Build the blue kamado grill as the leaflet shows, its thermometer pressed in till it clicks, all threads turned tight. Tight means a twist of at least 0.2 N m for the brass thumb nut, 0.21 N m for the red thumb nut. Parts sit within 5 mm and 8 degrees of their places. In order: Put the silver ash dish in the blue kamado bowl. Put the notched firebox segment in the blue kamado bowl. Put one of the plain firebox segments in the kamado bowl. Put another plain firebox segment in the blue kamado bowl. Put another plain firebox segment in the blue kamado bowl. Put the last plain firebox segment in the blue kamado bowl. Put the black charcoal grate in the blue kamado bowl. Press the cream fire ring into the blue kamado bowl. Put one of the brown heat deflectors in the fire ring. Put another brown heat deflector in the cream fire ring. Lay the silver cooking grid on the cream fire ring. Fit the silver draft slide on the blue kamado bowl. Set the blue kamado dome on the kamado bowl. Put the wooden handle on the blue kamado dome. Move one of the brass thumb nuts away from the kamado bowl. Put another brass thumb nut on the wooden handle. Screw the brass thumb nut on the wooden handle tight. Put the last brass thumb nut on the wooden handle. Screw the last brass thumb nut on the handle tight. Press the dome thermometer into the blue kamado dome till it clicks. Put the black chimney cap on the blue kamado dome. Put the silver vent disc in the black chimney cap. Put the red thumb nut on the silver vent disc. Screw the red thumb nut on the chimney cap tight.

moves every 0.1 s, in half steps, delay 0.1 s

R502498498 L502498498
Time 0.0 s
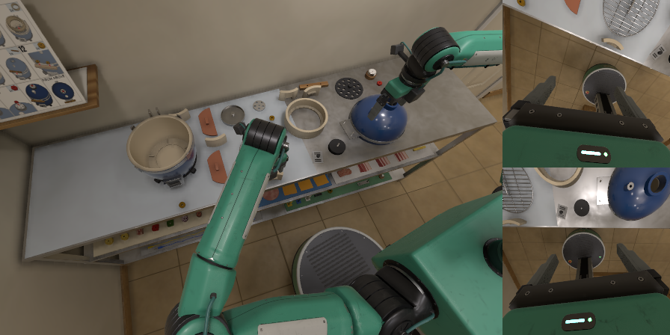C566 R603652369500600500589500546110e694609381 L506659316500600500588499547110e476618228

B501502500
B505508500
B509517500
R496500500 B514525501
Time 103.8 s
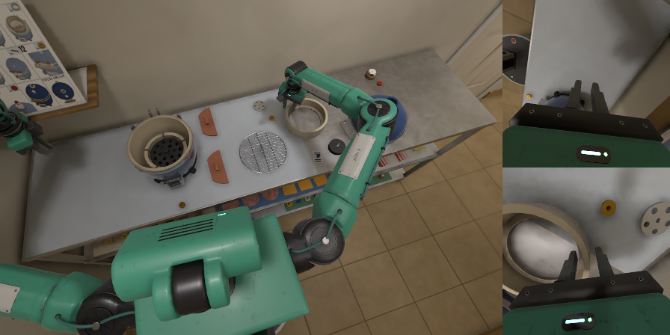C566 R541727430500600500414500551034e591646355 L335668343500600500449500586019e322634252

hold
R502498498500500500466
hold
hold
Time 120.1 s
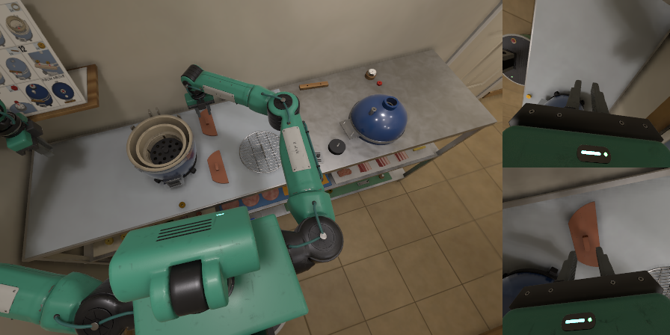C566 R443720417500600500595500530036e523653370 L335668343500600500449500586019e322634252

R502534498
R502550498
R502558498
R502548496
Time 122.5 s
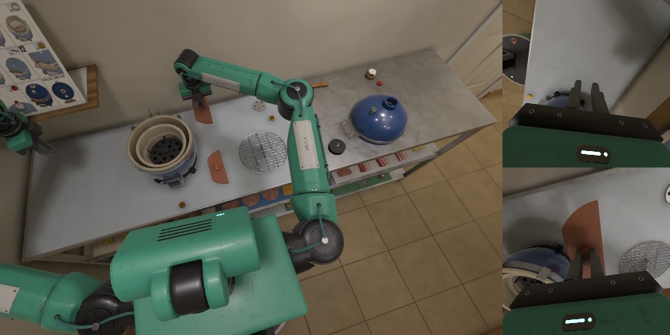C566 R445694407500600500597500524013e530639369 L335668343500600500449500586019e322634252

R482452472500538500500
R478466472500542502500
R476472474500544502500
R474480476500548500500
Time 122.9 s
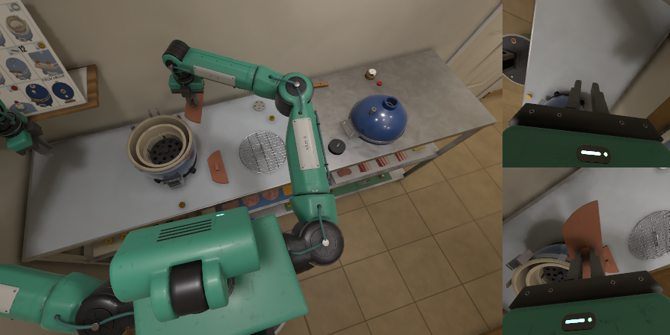C566 R440683402500600500600500496013e528632368 L335668343500600500449500586019e322634252

R470484476500552500500
R466490474500558500500
R464494472500562502500
R464498472500560502500e464488490
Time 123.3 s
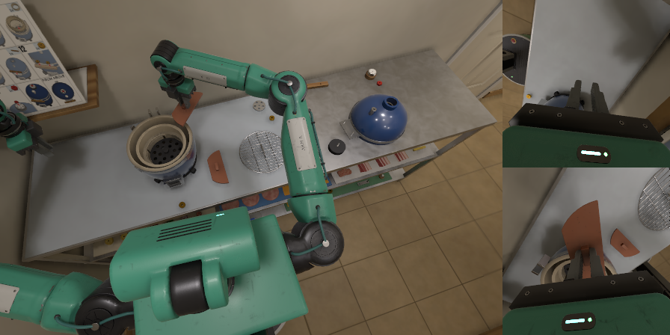C566 R433680397500600500591500458013e522630366 L335668343500600500449500586019e322634252

R466500474500556500500
R468500474500552500500
R468502474500546502500
R464508468500548502500
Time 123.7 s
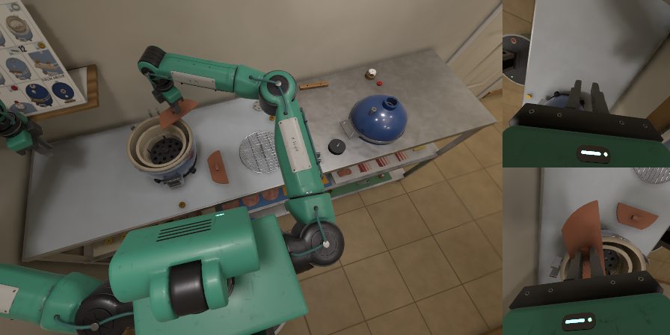C566 R425680391500600500566500425013e515627364 L335668343500600500449500586019e322633252

R453516461500554500500
R445534449500546500500
R441552437500528500500
R453552443500512500500
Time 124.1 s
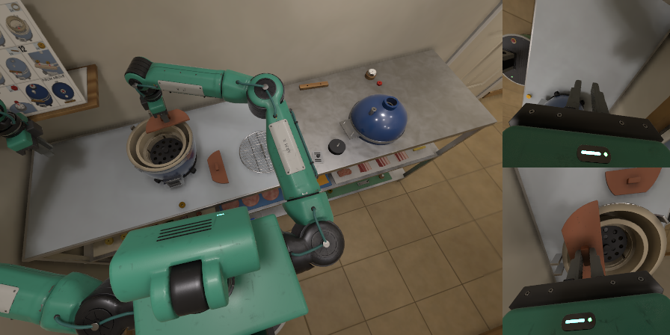C566 R415685383500600500535500406013e506628362 L335668343500600500449500586019e322633252

R471536462
R490516482
R500504492500500502500
hold
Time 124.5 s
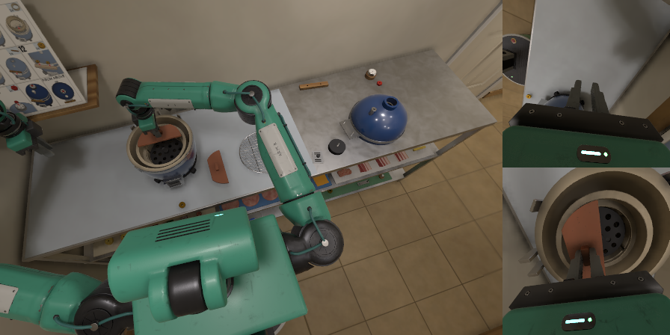C566 R407694375500600500530500405013e500632360 L334668343500600500449500586019e322633252

hold
R502516500498500498500
R502536500
R502546500
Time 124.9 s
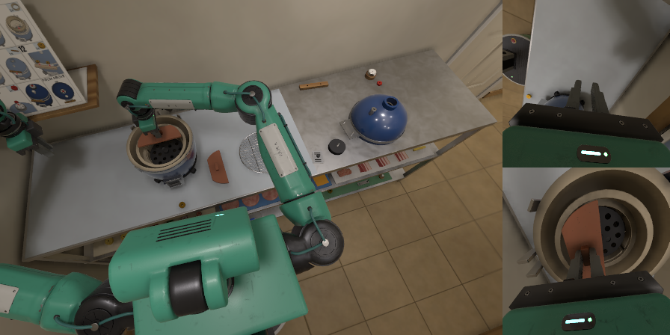C566 R407695375500600500530500404013e500633361 L335668343500600500449500586019e322633252

R502544500
R502538498
R502524498
R502510498
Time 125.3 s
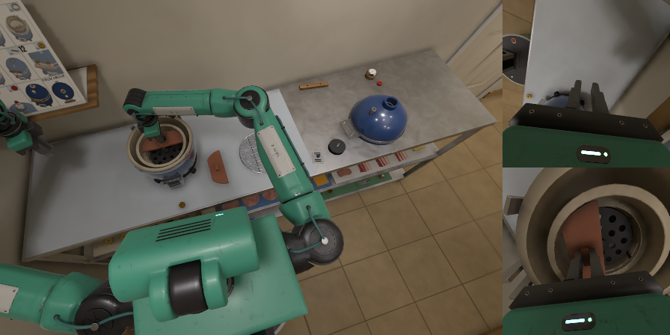C566 R407705375500600499530499404013e499639361 L335668343500600500449500586019e322633252

R504502498
R504500498
hold
R502498500500500500500
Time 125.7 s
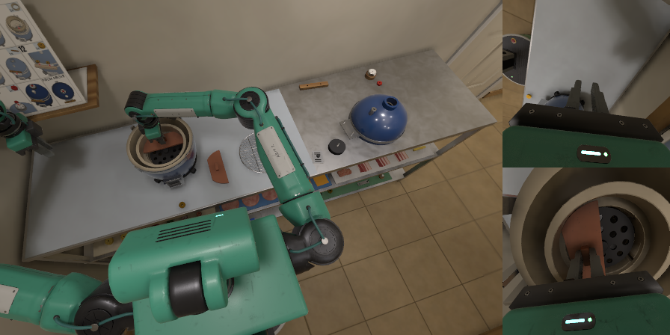C566 R407707375500600500530500405013e499639361 L335668343500600500449500586019e322633252

hold
hold
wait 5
R502496498500500500522 L502498498500500500517
R502498498
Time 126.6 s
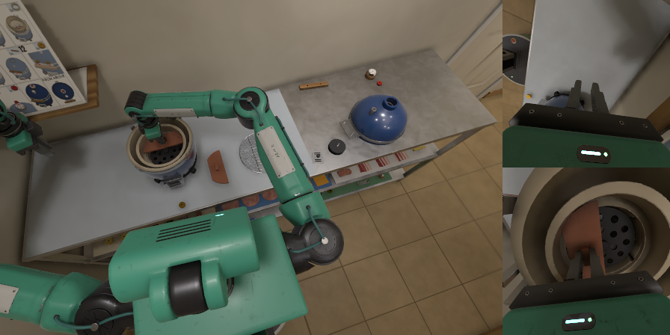C566 R407707375500600500530500405015e499639361 L335668343500600500449500586023e323633252

hold
hold
hold
R504488498
R504474498
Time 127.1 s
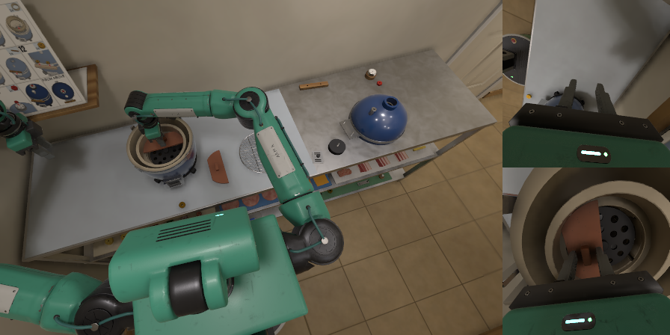C566 R407707375500600500530500405035e499639361 L334668343500600500449500586036e322633252

R520458498500494500500
R542446499500484500500
R566440501500474502500
R584440501500466500500
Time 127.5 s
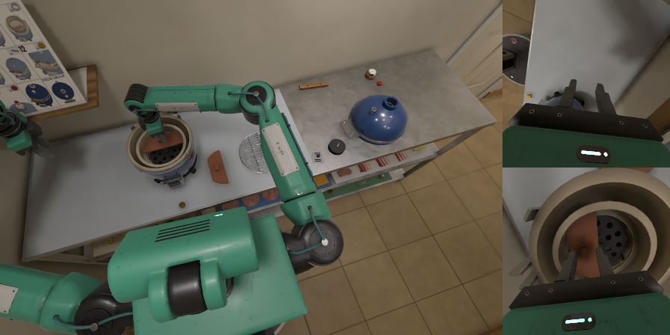C566 R411699375500600500535500406035e503635362 L334668343501600500449500586036e322633252

R594444503500462500500 L522498502500506500500
R598448503500462500500 L546502505500514500500
R600456503500462500500 L574504509500522502500
R602466501500460498500 L596506511500530502500
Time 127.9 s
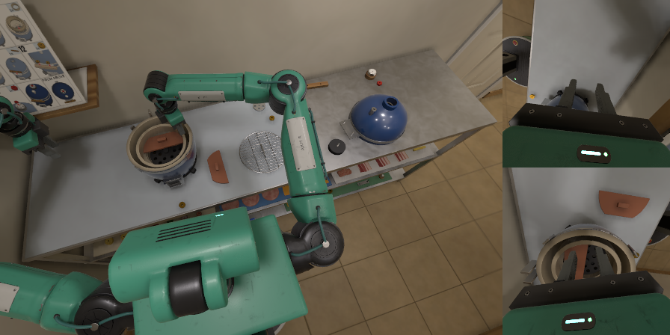C566 R429687376499600501558501419035e523629366 L339668344501600500454500589036e323633253

R604476501498460498500 L608506513500534500500
R604484503498462500500e594498499 L610508515500534498500e515486546
R604492503500464500500 L610508515500534498500
R606500503500462498500 L610506515500534500500
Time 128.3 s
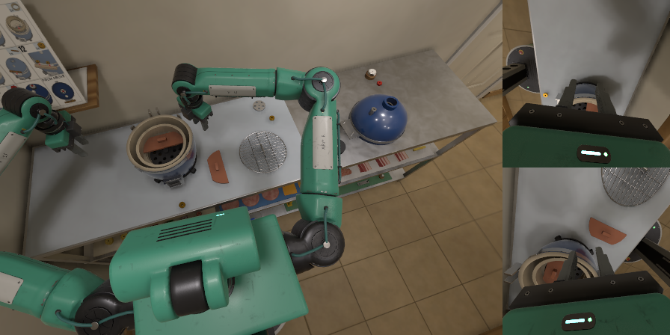C566 R454682377499600500581501441035e544627367 L363671347500600500479500598036e325632261

R606512503500460498500 L612508513500534500500
R602524503500460500500 L612508515500534500500e529490564
R594536501500462500500 L610508515502534498500e535486566
R586544501500464498500 L610508515500534498500e539488569
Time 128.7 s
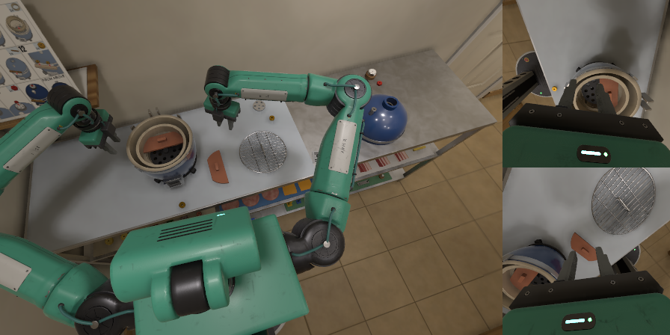C566 R475685377499600501595501467035e566631364 L387673350500600500504500600036e330629274

R576554501500464498500 L610508513500534500500e543494573
R572564501500464498500 L608508513500534500500e549492573
R570572503500462500500 L608508515500534498500e553492571
R568576501500462500500 L610508515500534498500
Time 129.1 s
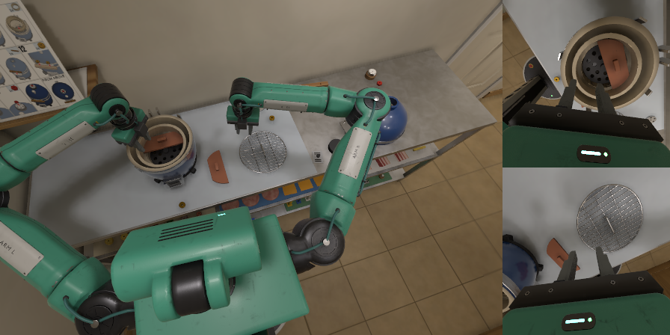C566 R492698378500600500600500494035e582639360 L410675353500600500529500596036e340626289

R568580501500462500500 L610508513502534500500
R566582501500462498500e548532473 L608508513502534500500
R554568499500470498500 L604510513500534498500
R536544500500480500500 L598516511500534498500
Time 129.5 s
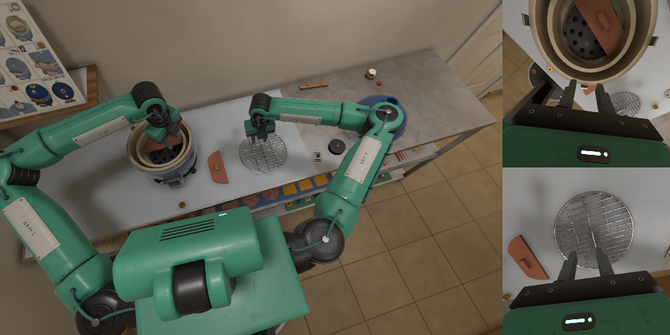C566 R506716378500600500597500522035e594647354 L434677356500600500553500585036e353625304

R518522500500488500500 L586522509500532500500e565508553
R506506498 L576530507500532500500e559510545
L564544507500534498500
L554560505502536498500
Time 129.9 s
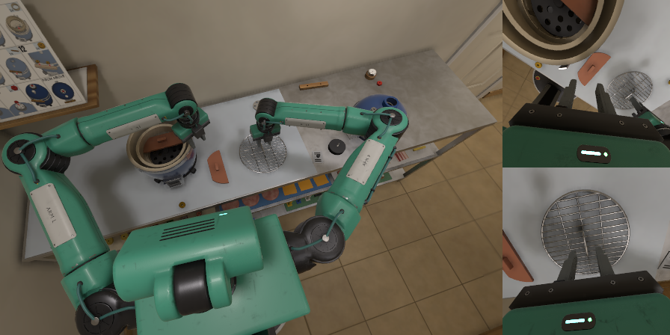C566 R510720378500600500595500530035e598650351 L451682358499600499570501572036e367627316

L540576503502536500500
R498498498 L522592502500534500500
L508602500500534500500
L502606498500534498500
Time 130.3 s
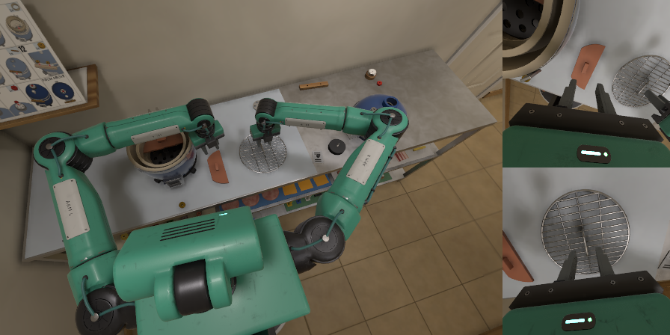C566 R510720378500600500596500529035e598650351 L460701360500600499588501548036e374637322

L500588496502528498500
L498560496502520500500
L498530496
L498510498500504500500
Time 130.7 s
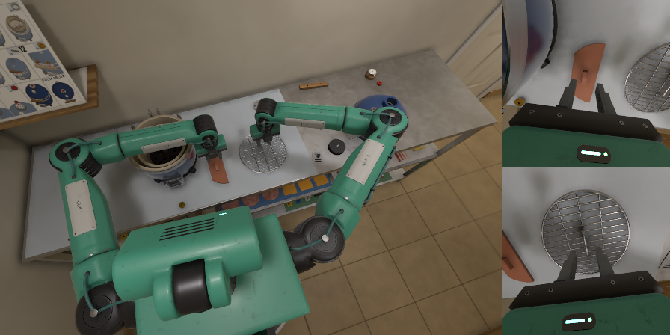C566 R510720378500600500596500529035e598650351 L460718360500600500595500531036e375648324

L498500498
hold
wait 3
R496498496 L496498498
R494498496 L494498498
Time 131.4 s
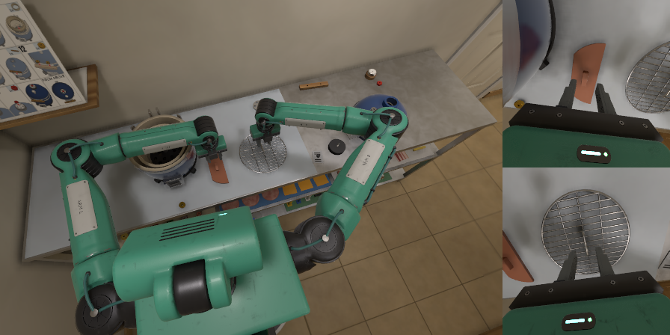C566 R510720378500600500596500529035e598650351 L460719360500600500595500530036e375648324

hold
hold
hold
L502512494
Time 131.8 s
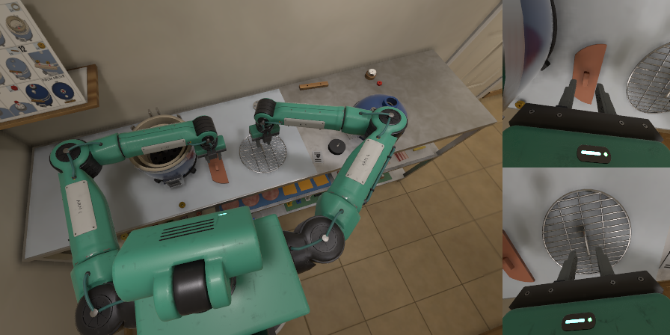C566 R509720378500600500596500529035e597650352 L459719360500600500595500530036e374648323

L502528490e502512502
L502542486e502520502
L502546486e502526502
L500546488e504526502
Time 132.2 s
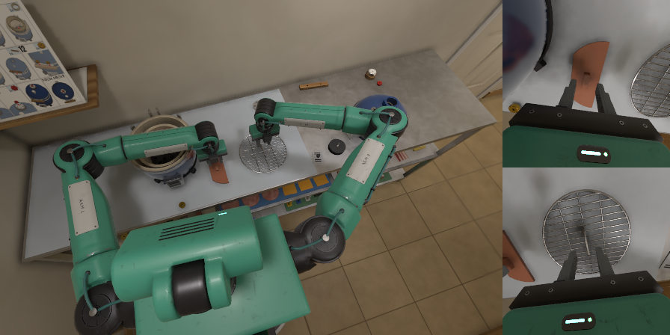C566 R509720378500600500596500529035e597649352 L460725358500600500595500530036e375650324

L500534494
L500524496
L500514498
L498506498
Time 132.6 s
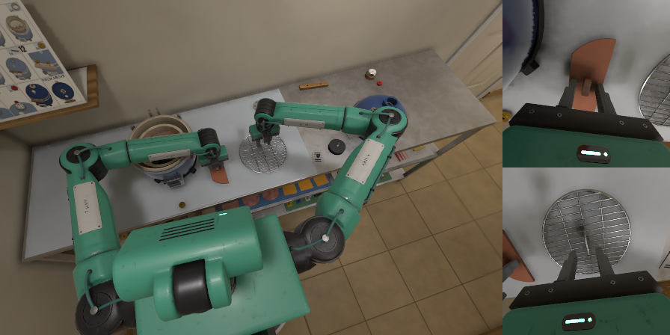C566 R509720378500600500596500529035e597650352 L460733357500600500595500530036e375655324

hold
hold
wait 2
L500498498500500500464
hold
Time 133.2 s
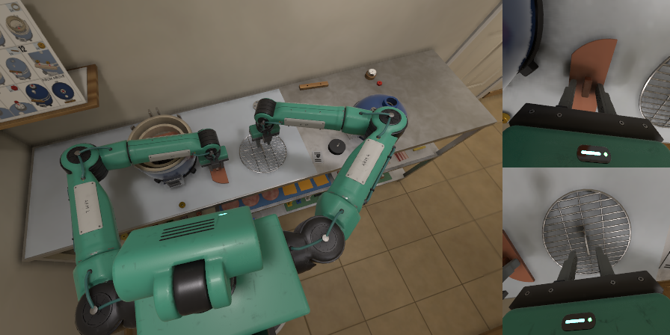C566 R509720378500600500596500529035e597650352 L460733357500600500595500530036e375655324

hold
hold
L498490498
L498474498
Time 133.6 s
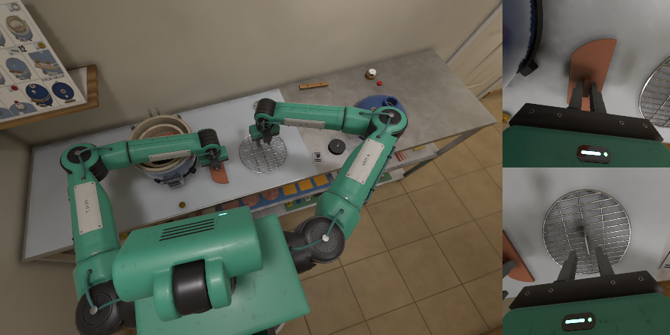C566 R509720378500600500596500529035e597650352 L460733357500600500595500530013e375655324

L500444498
L500412498
L498392496
L498386496
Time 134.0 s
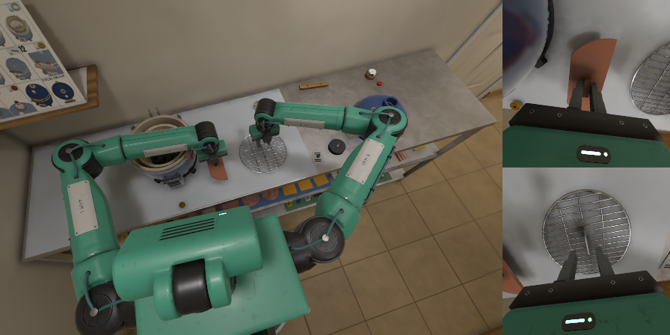C566 R509720378500600500596500529035e597650352 L460719357500600500595500530013e374650324

L498386498
L500386498500498500500
L496392498500494500500
L488402498500486500500e496448486
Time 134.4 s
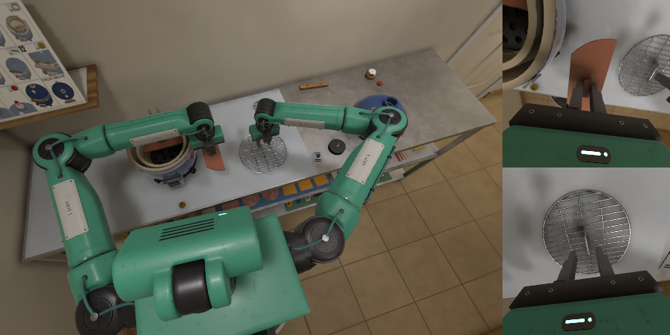C566 R509720378500600500596500529035e597650352 L460696357500600500595500531013e373637322

L480416498500478500500e490452482
L474430498500468500500e484462480
L472446498500462500500e484472482
L470460500500462500500e484476482
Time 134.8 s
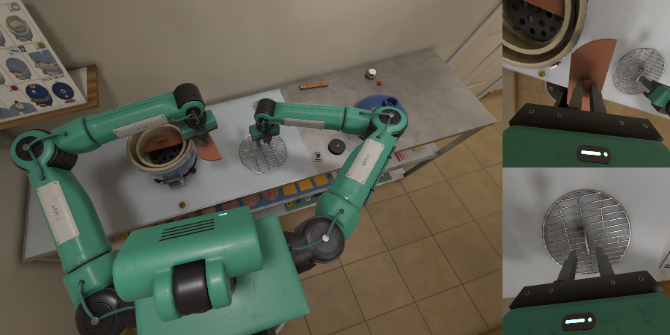C566 R509720378500600500596500529035e597650352 L456679357500600500587500549013e371627318

R500498498 L468472500500460500500
L466478498502454500500
L462482499502450500500
L458488499500446500500
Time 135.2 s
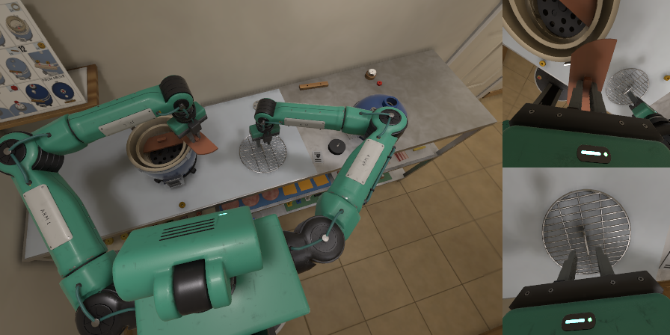C566 R509720378500600500596500529035e597650351 L450674358500600500571500571013e367622314

L456492499500444500500
L454498499500442500500
L454500499500444500500e474492476
L458502499500448500500e478492478
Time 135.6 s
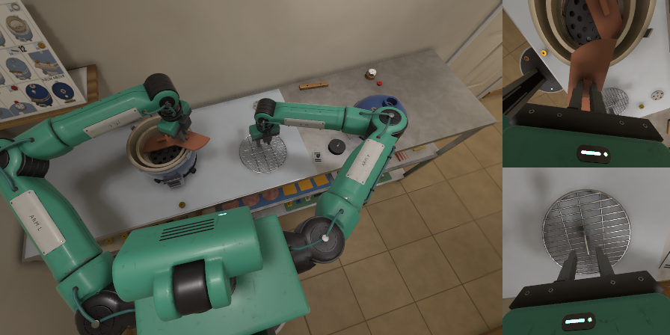C566 R509720378500600500596500529035e597650351 L440673358500600500530500595013e361621309

L460504499500452502500e480494480
L462506499500458502500
L454516501500456500500
L438530501502450500500
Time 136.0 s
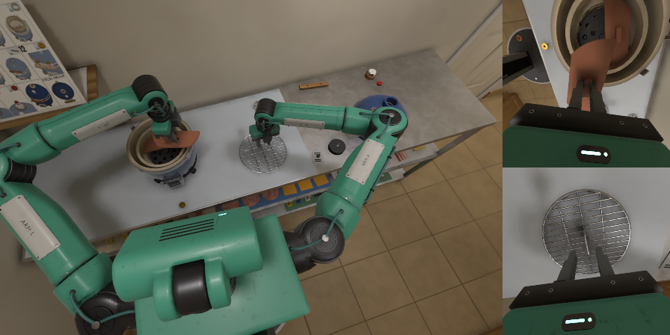C566 R509720378500600500596500529035e597650351 L431675358500600500496500600013e356619304

L428550499502456500500
L428570499500476500500
L442570499500492500500e470536482
L462550501
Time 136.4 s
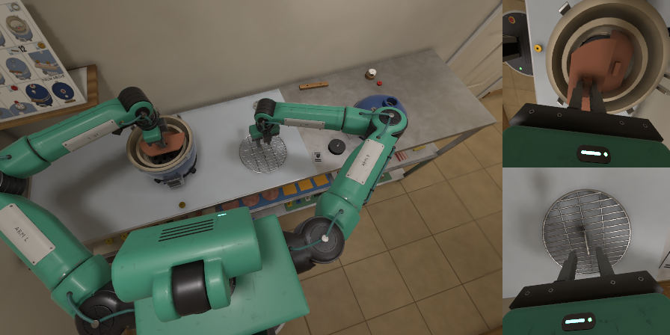C566 R509720378500600500596500529035e597650351 L417687359500600500471500596013e347625298

L480524500
L492508496
hold
hold
